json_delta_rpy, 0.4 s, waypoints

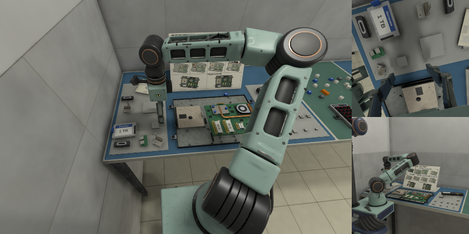R 399 150 912, 0 0 -100, 100 1 0, 99. Base. Head -6 52. Camera -5 127 1398, 61 -6 -79, -10 -99 0

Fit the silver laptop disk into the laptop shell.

{"arm": {"position": {"x": -27.3, "y": 118.1, "z": 16.5}, "rotation": {"roll": 0.0, "pitch": 0.1, "yaw": 1.4}, "grip": 0.59}}
